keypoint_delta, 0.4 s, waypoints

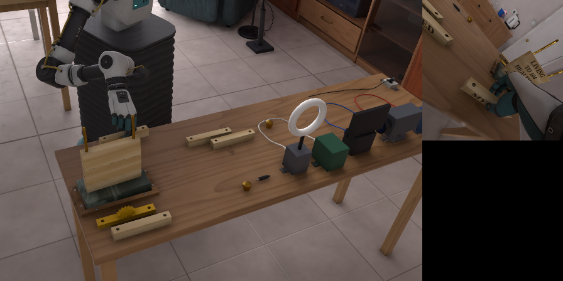R -201 919 1130, -9 98 -19, 50 -12 -86, 19, tips 14 32 126, 22 66 125, 3 66 124, -10 40 66, -21 39 60. Base. Camera 968, 5 63 77, 100 -8 0

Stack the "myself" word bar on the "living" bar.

R519370470542484420524472449t500515496i500494498m500493498r499500500l501500500 B500500500
